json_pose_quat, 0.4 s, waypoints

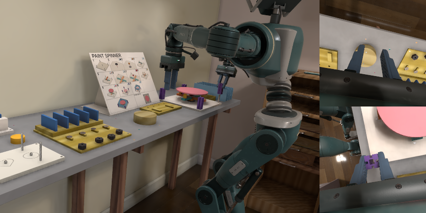R 321 -246 113, 0 48 -88, 100 0 0, 23. L 280 382 179, 0 0 -100, -1 100 0, 34. Base. Camera -315 1342 389, 53 -81 -25, -81 -57 10
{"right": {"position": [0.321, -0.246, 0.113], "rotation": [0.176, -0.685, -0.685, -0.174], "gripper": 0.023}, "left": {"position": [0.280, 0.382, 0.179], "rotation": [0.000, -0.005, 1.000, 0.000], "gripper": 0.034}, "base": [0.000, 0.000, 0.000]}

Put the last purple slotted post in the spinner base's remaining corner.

{"right": {"position": [0.322, -0.246, 0.108], "rotation": [0.175, -0.685, -0.685, -0.174], "gripper": 0.012}}
